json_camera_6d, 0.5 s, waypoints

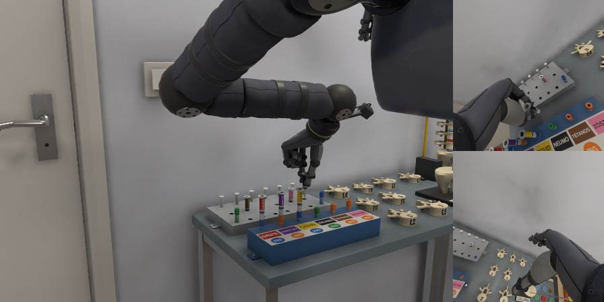R 374 -289 984, 2 98 21, -31 -19 93, 96, tips 15 -12 123, 21 106 124, 4 106 125, -13 107 122, -28 104 102. L 184 65 940, -1 97 26, 46 24 -86, 0, tips 15 -34 125, 17 -55 126, 7 -44 65, -10 -41 58, -22 -41 52. Camera 367, -2 -98 -21
{"right": {"position": [0.374, -0.289, 0.984], "rotation": [-0.952, 0.078, -0.297, -0.307, -0.194, 0.932], "gripper": 0.096, "thumb": [0.015, -0.012, 0.123], "index": [0.021, 0.106, 0.124], "middle": [0.004, 0.106, 0.125], "ring": [-0.013, 0.107, 0.122], "little": [-0.028, 0.104, 0.102]}, "left": {"position": [0.184, 0.065, 0.940], "rotation": [0.888, -0.108, 0.446, 0.459, 0.238, -0.856], "gripper": 0.000, "thumb": [0.015, -0.034, 0.125], "index": [0.017, -0.055, 0.126], "middle": [0.007, -0.044, 0.065], "ring": [-0.010, -0.041, 0.058], "little": [-0.022, -0.041, 0.052]}}

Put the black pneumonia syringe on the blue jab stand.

{"right": {"position": [0.374, -0.289, 0.983], "rotation": [-0.952, 0.078, -0.297, -0.307, -0.194, 0.932], "gripper": 0.096, "thumb": [0.015, -0.012, 0.123], "index": [0.021, 0.106, 0.124], "middle": [0.004, 0.106, 0.125], "ring": [-0.013, 0.107, 0.122], "little": [-0.028, 0.104, 0.102]}, "left": {"position": [0.204, 0.073, 0.918], "rotation": [0.888, -0.106, 0.448, 0.460, 0.235, -0.856], "gripper": 0.000, "thumb": [0.017, -0.044, 0.123], "index": [0.017, -0.047, 0.123], "middle": [0.007, -0.044, 0.065], "ring": [-0.011, -0.042, 0.058], "little": [-0.021, -0.041, 0.052]}}
